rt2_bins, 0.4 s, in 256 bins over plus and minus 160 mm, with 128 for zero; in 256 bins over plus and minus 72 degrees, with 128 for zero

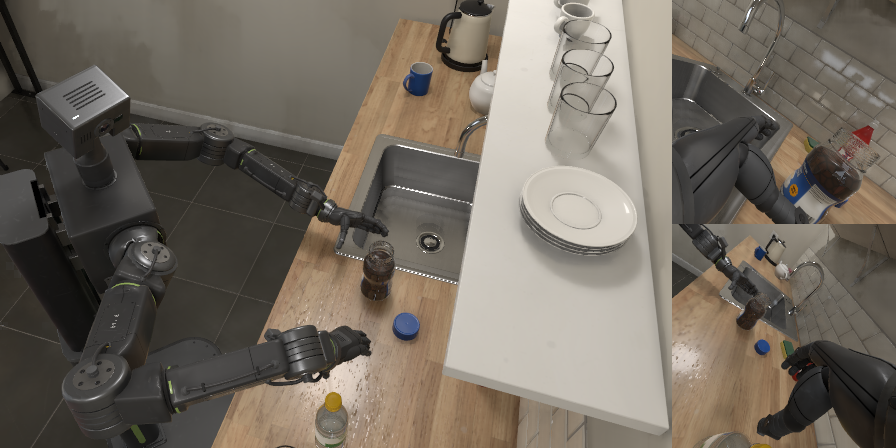R 331 -525 251, 6 -4 -100, 94 33 5, 65, tips 12 1 104, 18 78 105, 3 78 105, -11 79 102, -23 79 90. L 590 -196 95, -9 -96 -26, -100 9 0, 81, tips 13 28 93, 18 -106 93, 3 -106 95, -10 -107 91, -25 -103 73. Camera 60 -933 1184, 34 57 -75, 88 -48 4

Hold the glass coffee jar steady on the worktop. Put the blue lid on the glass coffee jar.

0 181 158 95 124 122 134 20 128 124 128 128 131 128 128 132 128 128 132 128 127 131 127 128 128 128 128 128 128 0 128 128 128 128 128 128 128 128 128 128 128 128 128 128 128
